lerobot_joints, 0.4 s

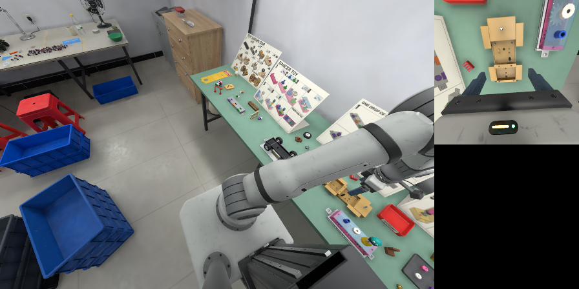R joints 106 40 98 0 41 64, -91 -542 112, 0 0 -100, -17 99 0, 95. Torso joints 537. Base. Camera -13 119 757, 51 -24 -83, -42 -91 0
{"j1.pos": 105.6, "j2.pos": 40.5, "j3.pos": 98.0, "j4.pos": 0.2, "j5.pos": 41.4, "j6.pos": 64.4, "grip.pos": 86, "t1.pos": 537.2, "forward.pos": 0.0, "left.pos": 0.0, "turn_left.pos": 0.0}

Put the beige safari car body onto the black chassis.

{"j1.pos": 106.8, "j2.pos": 44.6, "j3.pos": 96.5, "j4.pos": 0.2, "j5.pos": 38.3, "j6.pos": 64.2, "grip.pos": 86, "t1.pos": 537.3, "forward.pos": -0.1, "left.pos": 0.0, "turn_left.pos": 0.0}
